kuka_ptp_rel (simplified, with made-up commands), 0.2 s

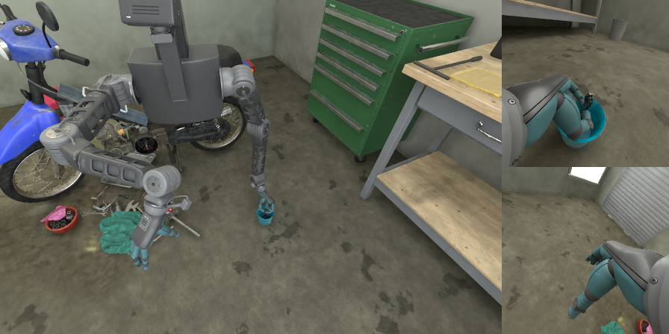R joints 91 18 -91 80 -121 97 -71, 633 -69 683, 0 10 -100, 67 -74 -7, 96, tips 15 -12 123, 21 106 124, 4 106 125, -13 107 122. L joints -20 20 -36 39 69 44 46, 171 353 89, 58 -33 -74, -45 -89 4, 1, tips 19 -34 107, 19 -56 108, 7 -45 63, -10 -43 56. Torso joints 5. Base. Camera 1007 140 1370, -69 10 -72, 15 99 0

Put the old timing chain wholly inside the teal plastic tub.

L: GRIP(5.6)
L: SET_thumb({thumb_x 0.7, thumb_y 5.1, thumb_z 1.0})
L: SET_index({index_x -0.2, index_y -4.5, index_z 0.7})
